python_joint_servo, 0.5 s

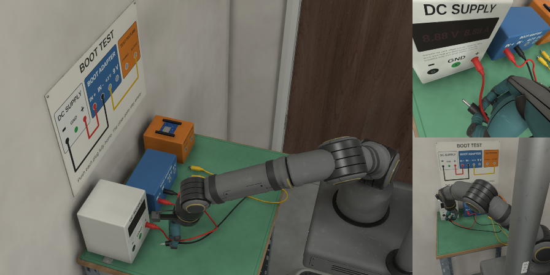R joints -75 47 -53 84 24 55 91, 484 298 47, 3 45 -89, 45 -81 -39, 1, tips 16 30 90, 15 48 92, 5 38 52. Torso joints 482. Base. Camera 159 953 1061, 25 -70 -67, -95 -32 -1
arm.servo_j([-1.302, 0.813, -0.917, 1.473, 0.420, 0.954, 1.595])
arm.gripper.move(0.001)
arm.move_thumb(0.016, 0.030, 0.090)
arm.move_index(0.015, 0.048, 0.092)
arm.move_middle(0.005, 0.038, 0.052)
torso.move(0.482)
base.move(0.000, 0.000, 0.000)

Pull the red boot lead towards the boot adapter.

arm.servo_j([-1.156, 0.958, -0.862, 1.221, 0.553, 1.093, 1.826])
arm.gripper.move(0.000)
arm.move_thumb(0.019, 0.052, 0.075)
arm.move_index(0.021, 0.027, 0.075)
